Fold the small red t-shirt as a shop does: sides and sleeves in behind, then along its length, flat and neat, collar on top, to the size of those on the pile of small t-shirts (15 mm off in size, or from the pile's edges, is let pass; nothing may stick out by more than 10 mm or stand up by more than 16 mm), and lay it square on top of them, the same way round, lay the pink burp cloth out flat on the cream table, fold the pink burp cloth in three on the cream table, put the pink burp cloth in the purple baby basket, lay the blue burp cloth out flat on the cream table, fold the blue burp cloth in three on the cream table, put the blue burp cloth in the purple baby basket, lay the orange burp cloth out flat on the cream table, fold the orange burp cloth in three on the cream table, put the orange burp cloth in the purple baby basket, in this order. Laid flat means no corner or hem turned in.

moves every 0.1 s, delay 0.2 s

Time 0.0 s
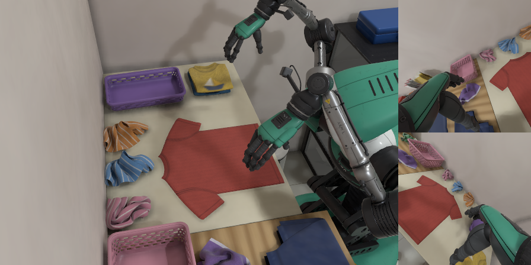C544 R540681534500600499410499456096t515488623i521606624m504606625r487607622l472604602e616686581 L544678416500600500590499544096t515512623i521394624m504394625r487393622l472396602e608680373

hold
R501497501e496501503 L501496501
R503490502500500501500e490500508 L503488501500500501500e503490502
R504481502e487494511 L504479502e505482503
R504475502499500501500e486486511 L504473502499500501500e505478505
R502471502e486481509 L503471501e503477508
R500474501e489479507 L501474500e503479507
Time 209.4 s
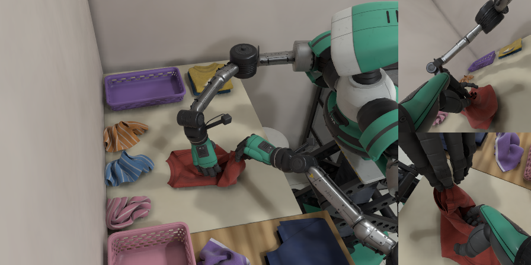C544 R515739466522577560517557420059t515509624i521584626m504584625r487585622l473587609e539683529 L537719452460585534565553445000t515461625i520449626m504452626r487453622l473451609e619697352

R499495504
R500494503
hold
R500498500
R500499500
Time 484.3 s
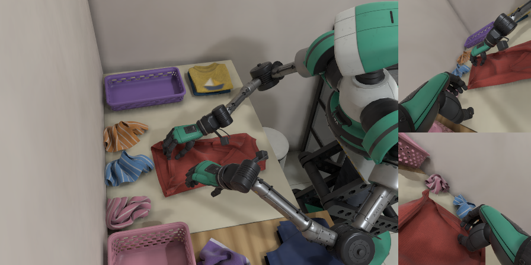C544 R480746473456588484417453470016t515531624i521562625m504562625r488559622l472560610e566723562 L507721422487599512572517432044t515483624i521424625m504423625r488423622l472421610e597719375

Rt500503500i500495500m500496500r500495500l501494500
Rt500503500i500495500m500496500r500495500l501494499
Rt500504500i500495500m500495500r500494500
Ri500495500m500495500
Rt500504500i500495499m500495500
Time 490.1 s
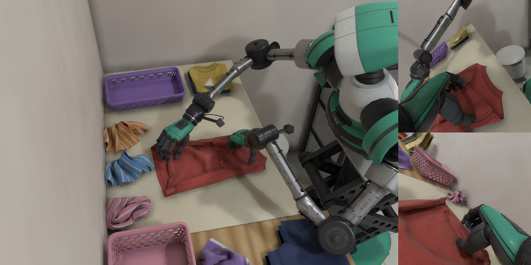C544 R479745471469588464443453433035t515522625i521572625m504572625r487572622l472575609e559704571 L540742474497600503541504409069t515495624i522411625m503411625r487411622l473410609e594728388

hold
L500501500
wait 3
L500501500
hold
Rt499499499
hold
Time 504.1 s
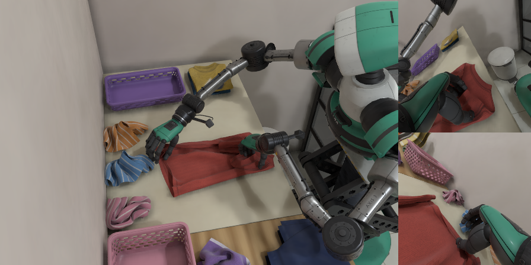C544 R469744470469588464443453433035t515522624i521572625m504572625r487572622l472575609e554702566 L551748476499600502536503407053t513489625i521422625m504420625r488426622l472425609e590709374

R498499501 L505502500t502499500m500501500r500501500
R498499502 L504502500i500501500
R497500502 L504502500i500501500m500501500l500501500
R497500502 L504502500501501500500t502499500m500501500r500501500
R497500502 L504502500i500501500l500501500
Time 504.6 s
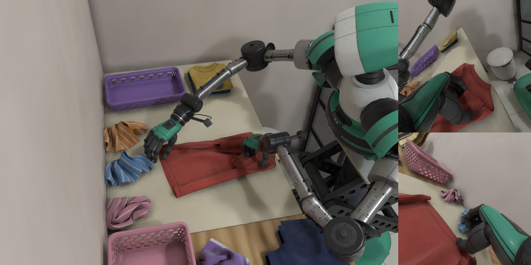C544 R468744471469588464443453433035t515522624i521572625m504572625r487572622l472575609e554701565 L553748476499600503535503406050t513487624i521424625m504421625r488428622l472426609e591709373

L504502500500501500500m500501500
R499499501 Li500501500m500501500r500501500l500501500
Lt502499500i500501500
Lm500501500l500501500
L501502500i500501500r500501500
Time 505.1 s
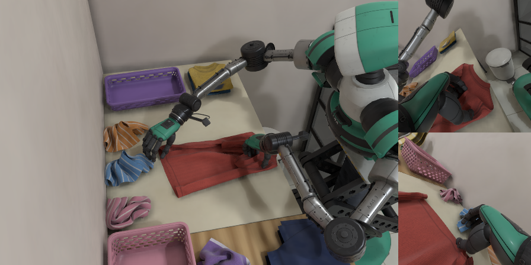C544 R467744472469588464443453433035t515522624i521572625m504572625r487572622l472575609e554701565 L554748476499600503534503406048t513486624i521425625m504422625r488429622l472427609e591709373

Lm500501500
R500499500 L501500500
R500491501 L501493500t502501500i500498500m500499500r500497500l500497500
R501482502e499490505 L501484500t501500500i500497500r500493500l500494500
R502479503500499499500 L501480500i500495500m500498500r500491500l500492500
R502482505501498499500t500499500m500501500r500501500 L500480499501499500500l500494500
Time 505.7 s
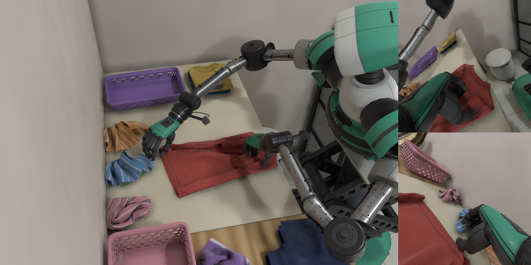C544 R466742472469588464443453433035t515522624i521572625m504572625r487572622l472575609e554701565 L554746476499600503534503406047t515486624i521425625m504423625r488428622l472426609e591709373

R502484507503496498500 L499482495501498500500
R503487510505494497500i500501500l500501500 L498483489501497500500
R505488515505492496500 L497483481501497500500
R507489519506492496500t500499500m500501500r500501500 L496483474502496501500
R509489523506492496500 L495484469502496501500
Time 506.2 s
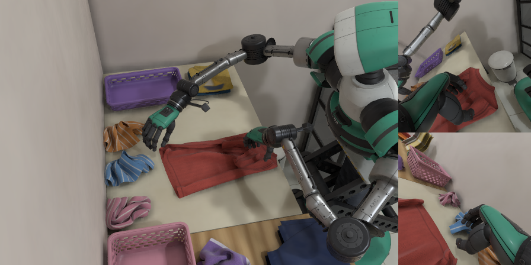C544 R468734476474591467446458427036t515521624i521573625m504573625r487573622l472575609e554696568 L554737472498600504537505407050t515486624i521421625m504421625r488421622l472419609e591705371

R511490525506491495500t500499500i500501500l500501500 L494485466501496500500
R511491527506491495500t500499500 L492486465501496500500e524484479
R511492528507492495500t500499500m500501500r500501500l500501500 L491487466501496501500
R512492527507492495500t500499500 L490488470501496501500
R512491524506492496500 L490489473501496500500
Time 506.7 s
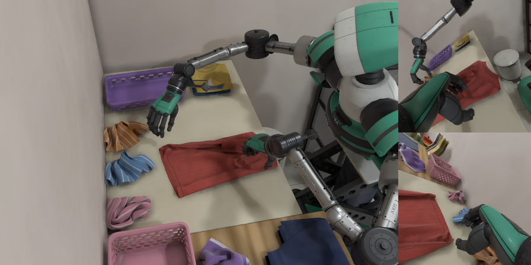C544 R473729490486596475456471415038t515520624i521574625m504574625r487574622l472576609e556693573 L550728455496600507543508410050t515486624i521421625m504421625r488421622l472419609e602698360

R512492522505491497500e504491507 L489490475501497500500
R511493521504491498500 L489491477500497500500
R511493518503492498500 L489492479500497500500
R512494517503493498500 L489493481500497500500
R512494516503493499500 L488494482500497500500
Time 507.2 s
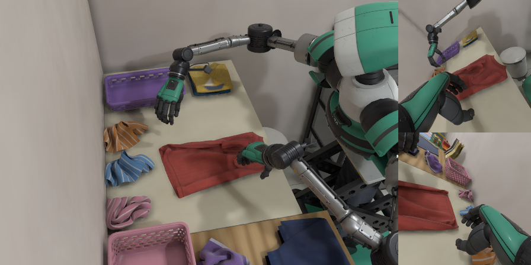C544 R479725502494598483468482407039t515520624i521574625m504574626r487575622l472576609e559689577 L545723441495600508549510413050t515486624i521421625m504421625r488421622l472419609e611694354

R511495514502493499500 L489495484500497500500
R507497509501496499500 L493497490
hold
hold
hold
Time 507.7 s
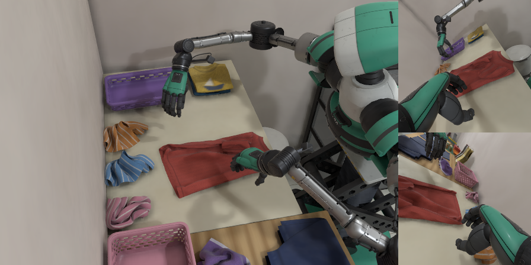C544 R484723509497599486477486404039t515520624i521574625m504574626r487575622l472576609e561688580 L540721434495599509552510415050t515486624i521421625m504421625r488421622l472419609e614692353

L499500511500499500500t500499500i500501500m500501500r500501500l500501500
L498501522500498500500t500497500i500503500m500502500r500502500l500502500
L497502528500498500500t500495500i500502500m500501500
L497503528499497500500t500498500i500502500m500502500r500502500l501502500
L498505529499497499500t500497500i500502500m500501500r500503500l501502500e478503512
L498507530500497499500t501491499i500506499m500503500r500504500l500504500
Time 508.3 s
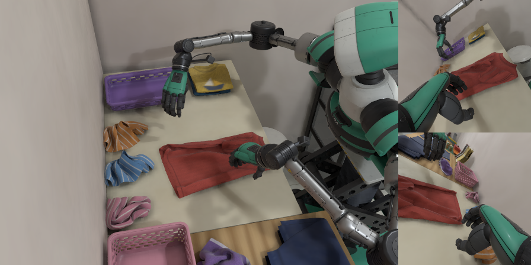C544 R484723509497599486477486404039t515520624i521574625m504574626r487575622l472576609e561688580 L539721441495600508554510417046t515483624i521423625m504423625r488422622l472420609e608694356

L497509530500496500500t500497500i500504500m500504500
L498512531499496500500t500495500i500503500m500502500r500504500l500505500
L498514530499496500500t500502501m500501500l500502500
L499515529499496500500t500498500i500504500m500504500r500505500l500504500
L500516527500497500500t500498500
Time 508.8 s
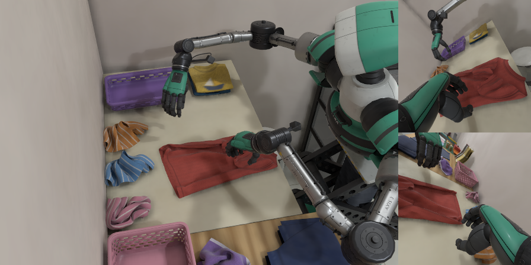C544 R484723509497599486477486404039t515520624i521574625m504574626r487575622l472576609e561687580 L538726457496600507560508420035t515477624i521428625m504426625r488427622l472425609e596697364

L500517526500498500500t500497500i500504500m500504500r500504500l500505500
L500521523t500497500i500503500m500504500
L501524520t500497500i500504500m500504500r500503500l500503500
L501524514t500499500i500501500m500501500
L500522509t500493499i500503500m500501500e499508506
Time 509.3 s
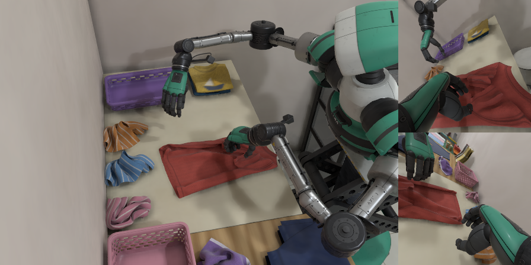C544 R484723509497599486477486404039t515520624i521574625m504574626r487575622l472576609e561687580 L537735471496600505564506423027t515474624i521433625m504431625r488433622l472431609e587703373

L500522506t499500500i500501500m500502500e501507503
L500521503t500497500i500502500m500501500
L500513501t501491497i500506498m500503499r500505500l500506500
Lt500500501i500501500m499500500r500503500l500503500
Lt500498500i500501500m500501500r500505500l501505500
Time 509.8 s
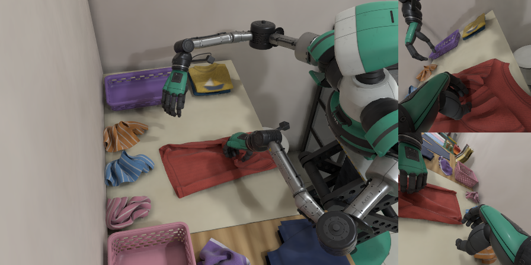C544 R484723509497599486477486404039t515520624i521574625m504574626r487575622l472576609e561687580 L537747476496600505564507423020t515471624i521436625m504435625r488435622l472432609e587708377

Lt500499500i500501500m500501500
Lt500499500r500503500l500503500
Lt500501500i500501500
Lt500502501i500499501
L500501500l500501500
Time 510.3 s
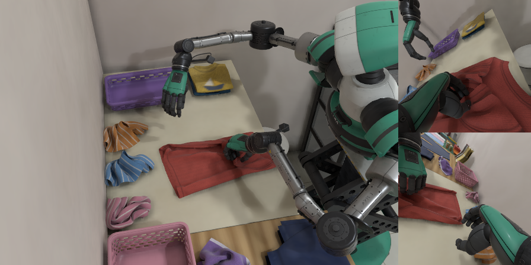C544 R484723509497599486477486404039t515520624i521574625m504574626r487575622l472576609e561687580 L537748476496600505564507423012t516465623i521440624m504436625r488441622l472439609e587709377

Lt500503501r500501500
L500502500
L501502499m500500501r500499500l500499500
Lt499502501m500502501r500496500l500496500
Lt500499500i500502499m500499500r500501500l501500500
L501502499t500494499i500505499m500501499l500502500
L501502498t501487496i500509497m500503498
Lt502483494i500510497m500505498l500502500
L501501499t502485494i500508497m500505499r500501500
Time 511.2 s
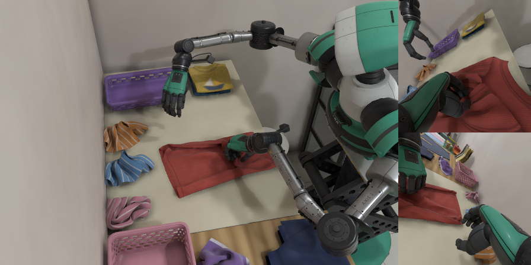C544 R484723509497599486477486404039t515520624i521574625m504574626r487575622l472576609e561687580 L537749476496600505564507423008t515463623i521442625m504437625r488442622l472440609e587709377

Li500508497l500501500
L501500499i499509497m500502500r500502500l500501500
L501500499t501489496i499510497m500502500l500502500
L501500499
L501500499t502488495i499511496m500502499r500502500l500502500
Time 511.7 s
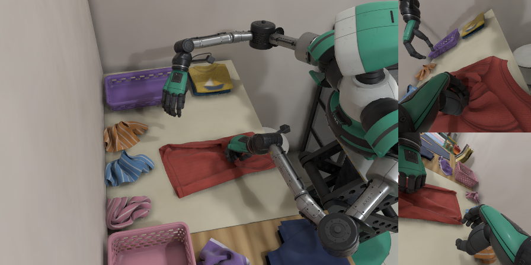C544 R484723509497599486477486404039t515520624i521574625m504574626r487575622l472576609e561687580 L537749475496600506564507423000t516455621i521443624m504442623r488444622l472442609e588709376

Lt502488495i499512496m500503499l500502500
hold
Lt502487495
Lr500501500l500501500
Lt502486494i500513495m500502499r500502500
Lm500503499l500501500
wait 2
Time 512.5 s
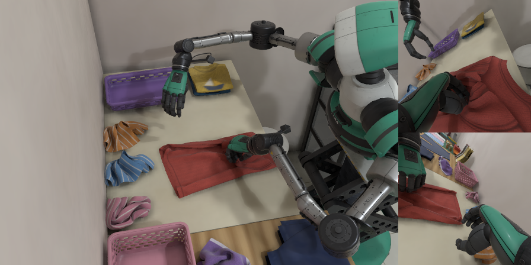C544 R484723509497599486477486404039t515520624i521574625m504574626r487575622l472576609e561687580 L538749475496600506564507423000t515455622i521444625m504444623r488448622l472446609e588709376

hold
L500498499
L501496498
L501494497
L501493497
L500492498l500501500
L500492498t503486494
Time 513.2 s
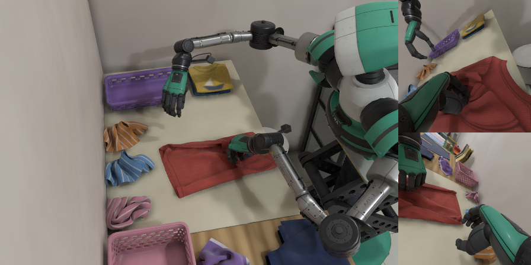C544 R484723509497599486477486404039t515520624i521574625m504574626r487575622l472576609e561687580 L538747474496600505564507423000t515454621i522445625m504445624r488448622l472446609e588708375

L501492498
L501494498
hold
L500499499m501503499r500501500
hold
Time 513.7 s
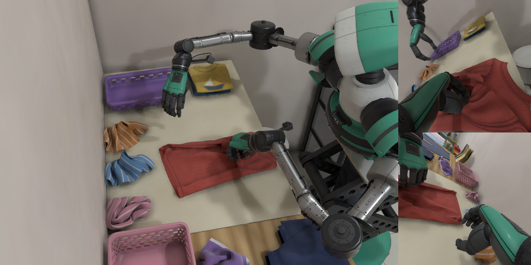C544 R484723509497599486477486404039t515520624i521574625m504574626r487575622l472576609e561687580 L538744473496600506564507423000t515454622i522445625m504445624r488448622l472447609e588707374

hold
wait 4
R507500498500497500500m500499500r500499500 L501495498
R514500497500495500500t500501500i500499500l500499500 L502491496500502501500
R518499496500494500500 L502488495
R519499495500493500500t500502500i500498500m500498500r500498500l500498500 L503488494501502500500
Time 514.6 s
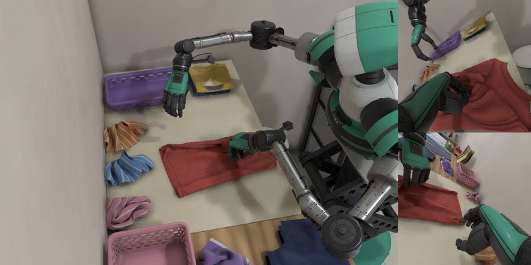C544 R486723509497599486480486403039t515520624i521574625m504574626r487575622l472576609e561687580 L538742472496600505563507423000t515454622i522445625m504445624r488449622l472447609e589706374

R520500495500492500500t500504499i500499500 L502489493501503500500
R521501495500492500500t500502500m500498500r500498500l500498500 L503489492501503500500
R523501494500491500500t500503500 L503490491501503501500
R525500492500491500500t501506499i500497500m500498499r500498500l500498500 L504491491501503501500
R526500492500490500500t501500500i500501500m500499500 L504493490501503500500
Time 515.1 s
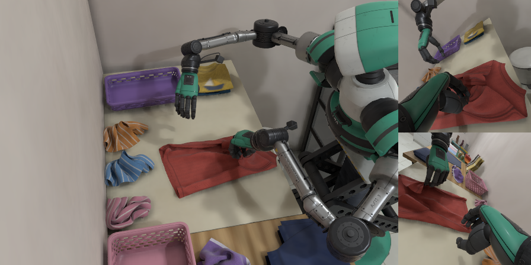C544 R496724506499599486493486401034t515523624i521572625m504572625r487572622l472574609e565688583 L540736469495600507559509420000t515454622i522445625m504445624r488449622l472447609e591704370

R526501492500490499500t500504500i500498500m500498500r500498500l500498500 L504495489501504500500
R526502491500490499500t499498500 L504497488501504501500
R526503491500490500500t500501500i500499500r500498500l501498500 L504499487502504501500
R525503491500491500500t500507499i500496500m500498500e504497504 L504500487502504501500
R525504491500492500500t500501500m500498500r500498500l500498500 L504500487502504501500
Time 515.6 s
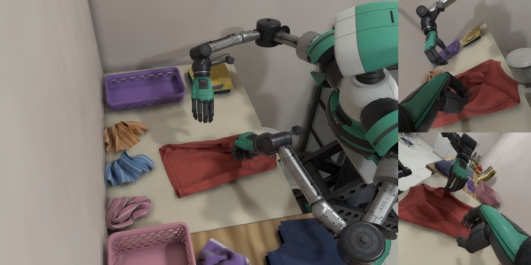C544 R510724502501599486511486402029t515526624i521570625m504569625r487570621l472572609e567688586 L542734463494599509554511416000t515454622i522445625m504445624r488449622l472447609e596701365

R523504491500492499500t500502500i500498500 L504500487502503501500e514494489
R521506491500492499500t500498501i500499500m500498500r500498500l500498500 L505501488502503501500
R520506491500493500500t500501500m500499500r500499500 L504501489501503501500
R519505492500494500500t500505499i500497500m500498500r500499500 L504501489501503500500
R517505493500494500500t500501500i500501500m500499500r500499500 L504501489501503500500
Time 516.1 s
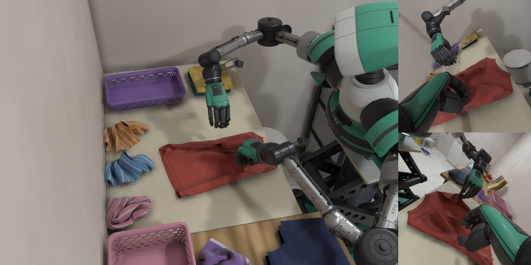C544 R523727498504599487526486404023t515528624i521567625m504567625r488567621l472569609e569688587 L544734457493599514548516414000t515454622i522445625m504445624r488449622l472447609e603699360

R515505493500495500500t500503500i500499500m500499500 L503502490501502500500
R509503495500497500500t500497501 L502501494501501500500
hold
R501500500
L500500500
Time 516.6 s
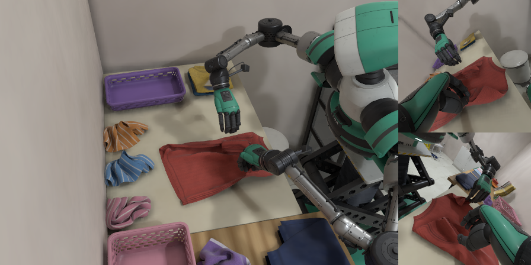C544 R530729495504599487533487407020t515530624i521565625m504565625r488566621l472568609e569689587 L545735452493599516545517412000t515454622i522445625m504445624r488449622l472447609e609698357

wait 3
R503503491501504500500
R506507482502508500500l500499500
R508512478503511500500
R508515479503513501500
R507518482503514501500
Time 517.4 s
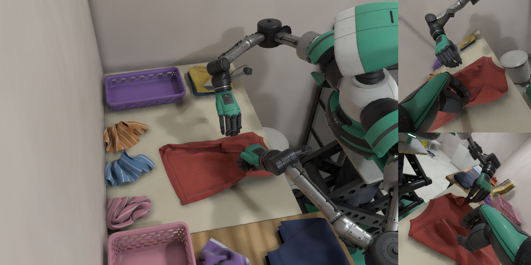C544 R532731491504599488528488405021t515529624i521565625m504565625r488566621l472568609e569690587 L545735452493599515545517412000t515454622i522445625m504445624r488449622l472447609e609698357

R505519486503514501500
R503521493502511501500
R502522499501507501500
R500521502e503501502
R500518503
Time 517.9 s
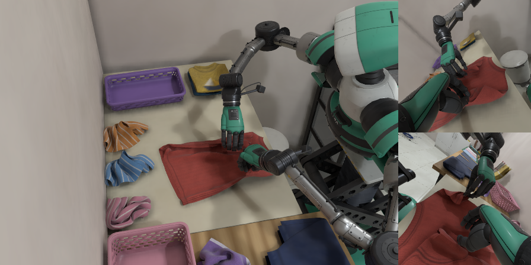C544 R535740483501600493506493400022t515529624i521565625m504565625r488566621l472568609e568692585 L545735452493599515545517412000t515454622i522445625m504445624r488449622l472447609e609698357

R499510503
hold
hold
hold
hold
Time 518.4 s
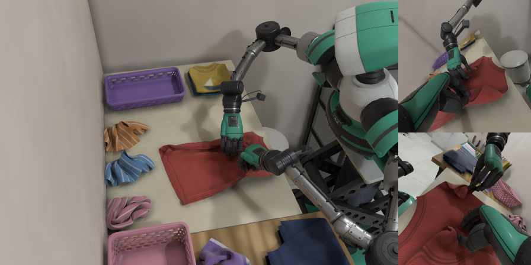C544 R535748484500600493503493400021t515530624i521565625m504565625r488566621l472568609e569693586 L546735452493599515545517412000t515454622i522445625m504445624r488449622l472447609e609698357

hold
R500501500t499498500
Rt499501500i500498500m500498500r500498500l500498500
R500501501t500503500i500499500m500499500r500495500l500495500
Rt501510497i500496499m500498499r500495500
R500501502t501518494i499492497m500495498r500496500l500496500
Rt502520493i499490497m500494498
R501500502t501513495
Rt501507498i500495499r500498500l500498500
R500499502i500495499m500498500
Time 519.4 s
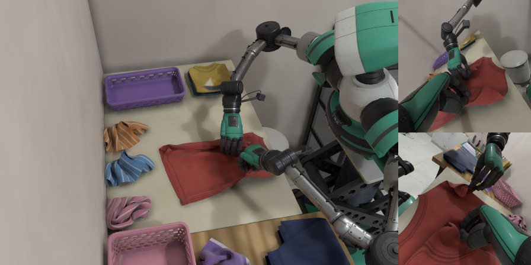C544 R534748484500600493503493400000t516546619i520557623m504560624r488560621l472562609e569693586 L545735452493599515545517412000t515454622i522445625m504445624r488449622l472447609e609698357

Rt501505498i500494498m500498500r500497500l500498500
R500500502t501506498i500492498m500497500r500497500l500498500
R500500502l500498500
R500500502t501507498m500498500r500498500l500498500
R500499502i499491497m500497499r500498500l500498500
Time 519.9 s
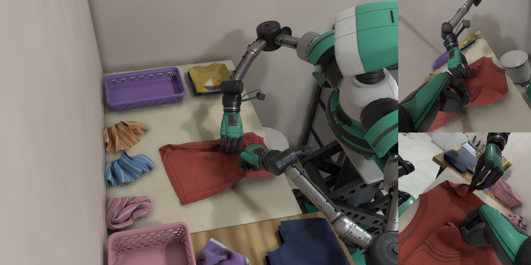C544 R534748485500600493503493400000t516549619i521557624m504556623r488557622l472559609e570692587 L545735452493599515545517412000t515454622i522445625m504445624r488449622l472447609e609698357

Rt501508497r500498500l500498500
Rr500498500l500498500
Rt502509496i500490496m500497499
hold
Rr500499500l501499500
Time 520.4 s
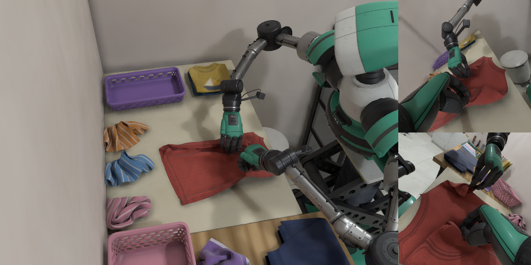C544 R534748486500600493503493400000t515550620i521557624m504554623r488553622l472555609e570692587 L545735452493599515545517412000t515454622i522445625m504445624r488449622l472447609e609698357

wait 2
R501494499
R502489498
R502489496
R501492495499499500500
R502495495498498500500
R502498495497497499500t499492505i499498501m500499503r500495500l500495500
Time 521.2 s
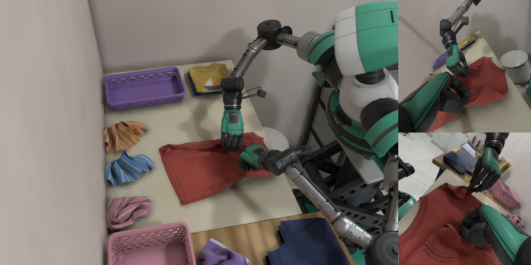C544 R535745485500600493503493400000t516550620i522557624m504553623r488552622l473555609e570691587 L545735452493599515545517412000t515454622i522445625m504445624r488449622l472447609e609698357

R502500494496496499500r500499500l500498500
R502500494495496500500t500495504i499496501m500498502
R502499493495496500500t500498501i500495500m500499500r500501500
R502500493496496500500t501509497i500494498m501496499
R502500494496496500500t501515494i499491496m501495497
